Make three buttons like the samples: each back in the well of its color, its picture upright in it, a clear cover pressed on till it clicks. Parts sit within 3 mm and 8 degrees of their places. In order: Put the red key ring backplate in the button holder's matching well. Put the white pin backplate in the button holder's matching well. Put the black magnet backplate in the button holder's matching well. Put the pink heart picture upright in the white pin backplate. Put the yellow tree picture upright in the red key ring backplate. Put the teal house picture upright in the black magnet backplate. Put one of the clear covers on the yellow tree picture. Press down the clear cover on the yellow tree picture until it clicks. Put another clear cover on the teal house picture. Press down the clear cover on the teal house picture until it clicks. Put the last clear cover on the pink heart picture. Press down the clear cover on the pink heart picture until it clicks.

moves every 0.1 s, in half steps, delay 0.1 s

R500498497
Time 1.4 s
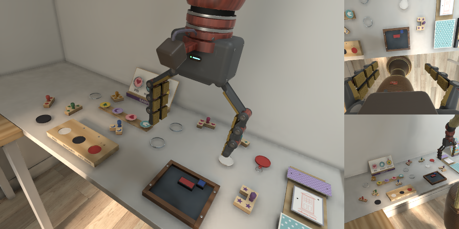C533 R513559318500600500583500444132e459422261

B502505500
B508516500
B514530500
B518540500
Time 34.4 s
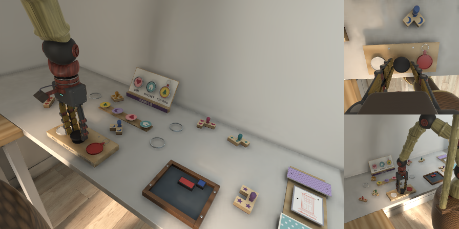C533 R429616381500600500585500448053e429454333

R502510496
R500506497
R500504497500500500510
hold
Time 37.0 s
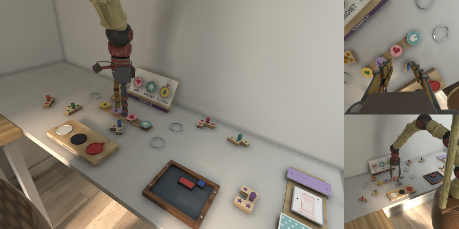C533 R463610419500600499535499406058e448467347

R519528520503530500500
R507522507501522499500
R501512499501512499500
R499506496
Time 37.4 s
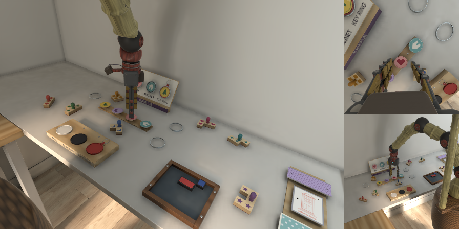C533 R466616424500600499515499401058e450472350

hold
hold
hold
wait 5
R499506499
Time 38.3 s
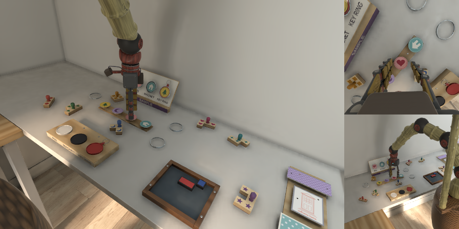C533 R466617423500600500515500401058e450473350

R497514500
R499518499
R500512497
R500506497
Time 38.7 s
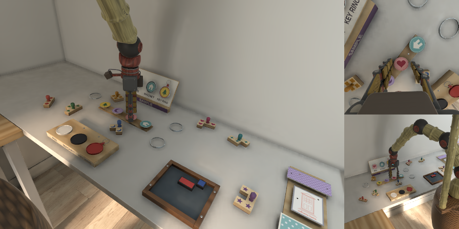C533 R466621424500600499515499401058e450475352

R500500497501500499485
R500498497
Re504506519
R500498500
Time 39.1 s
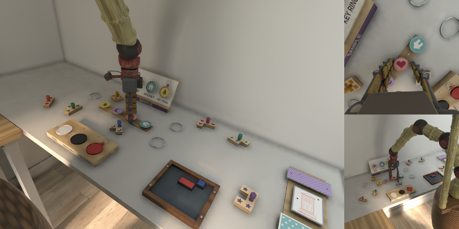C533 R466621424500600500515500401049e450475352

hold
hold
R500484497
R499468496500498500495
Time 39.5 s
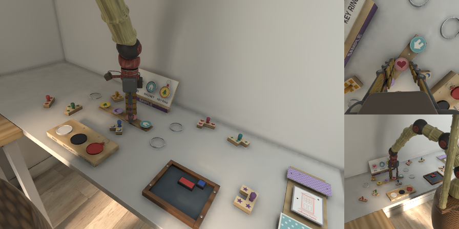C533 R466621424500600500515500401046e450475352

R492450491500492500500
R477442481499486501500
R449448466500478500500
R425464452500470500500
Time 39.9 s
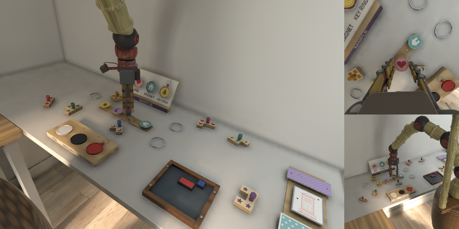C533 R460610421500600500525500403046e446465347

R413482442499468501500
R411492443499468501500
R413498442499468501500
R413498442499466501500
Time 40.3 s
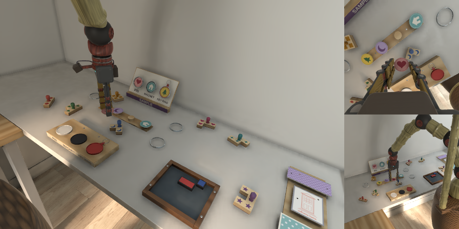C533 R441608409501600500548500412046e435458341

R411496441499466501500
R411498441499468501500
R417500446500468503500
R424506451500468503500
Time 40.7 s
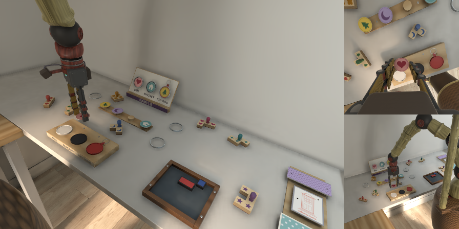C533 R420609396500600500570500429046e425453336

R440516460499468501500
R459526470499468501500
R478528482499474501500
R493522493501482501500
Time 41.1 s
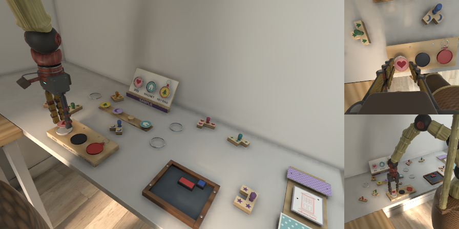C533 R412614391500600499583499444046e419455337

R500512497501490501500
R500506497
hold
hold
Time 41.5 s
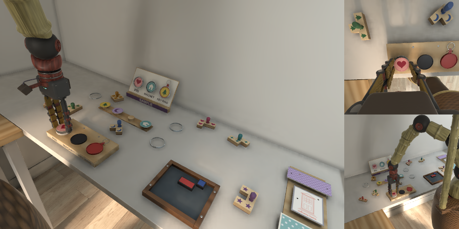C533 R411616391500600500585500448046e419457338

R501496499
hold
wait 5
R500500497
R500504497500500500510
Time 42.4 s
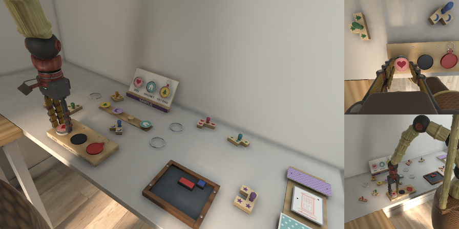C533 R412616391500600500585500448046e419457338

R500504497500500500509
hold
hold
R500496497
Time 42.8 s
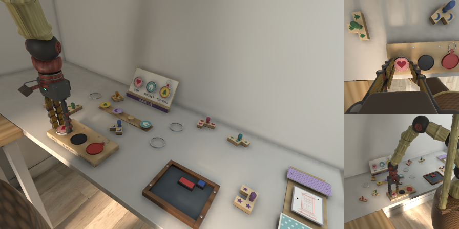C533 R411618391500600500585500448046e419457338

hold
hold
hold
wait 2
R500484497
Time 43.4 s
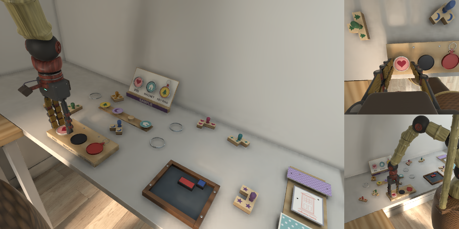C533 R411617391500600500585500448055e419457338

R501470501500500500503
R508458517500494500500
R519456537500488500500
R529466569500482500500
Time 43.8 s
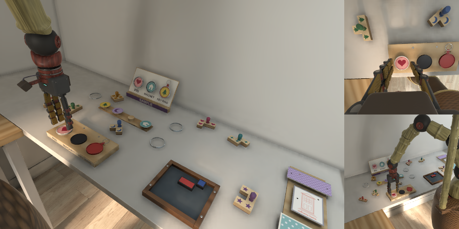C533 R412611394500600500587500450057e420454336

R537482589500476500500
R541494599500474500500
R542496600501474499500
R541496599501474499500
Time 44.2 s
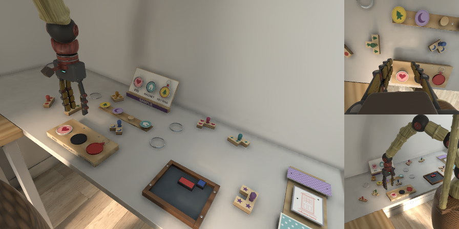C533 R421608414500600499594500466058e425461345

R541496596501474499500
R538500590503474500500
R534506583503472500500
R528516565501472499500
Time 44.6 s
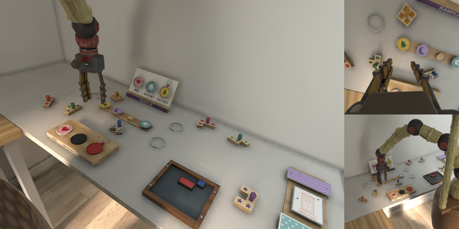C533 R429609435500600499599500486058e430473355

R521524546501474499500
R510526526503480500500
R505522509503486500500
R501512499503492500500
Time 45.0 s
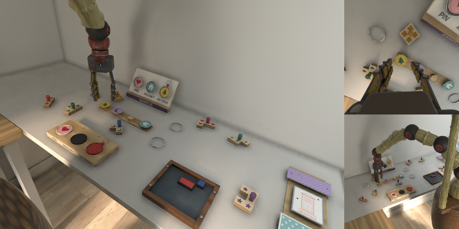C533 R433615444500600499600500503058e431481360

R500506497
hold
hold
R500496497
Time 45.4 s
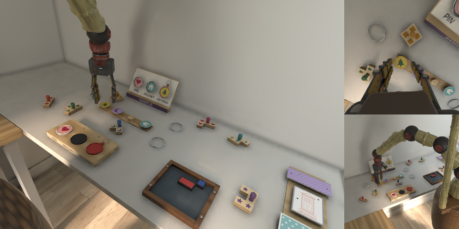C533 R433617444500600500600500506058e431482360

hold
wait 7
R497504497
R497514497
R497516497
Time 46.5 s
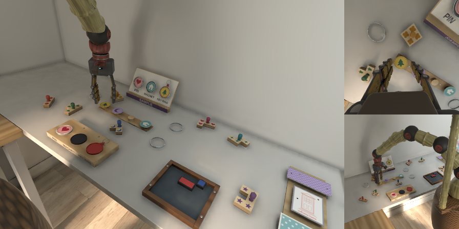C533 R433618444500600500600500506058e431483361

R499512499
R500506497
R502502496500500500485
R500498497
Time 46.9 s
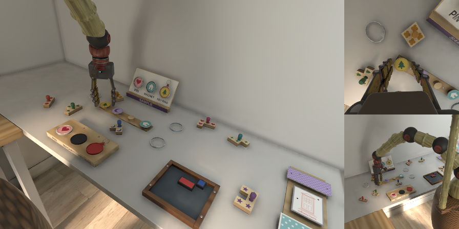C533 R433621444500600500600500506058e431485362

hold
hold
hold
hold
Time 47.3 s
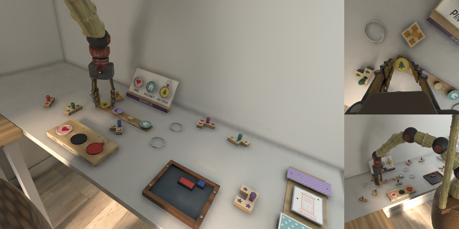C533 R433621444500600500600500505046e431485362

hold
R499484496
R500468494500500500496
R502450484500504500500
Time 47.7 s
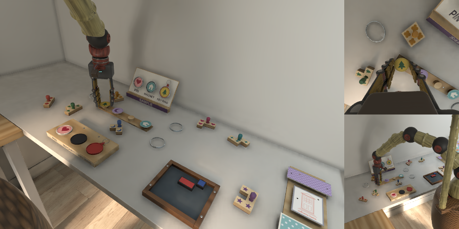C533 R432619444500600500600500505046e431483361

R507442469500510500500
R512448440500514500500
R518464411500518500500
R522480397500520500500
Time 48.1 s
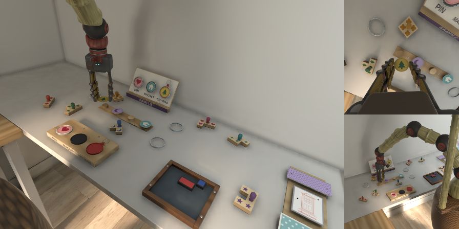C533 R435609432500600501600500496046e432469352

R522490395499520501500
R519496394497520500500
R519498394497520500500
R520496396499520499500
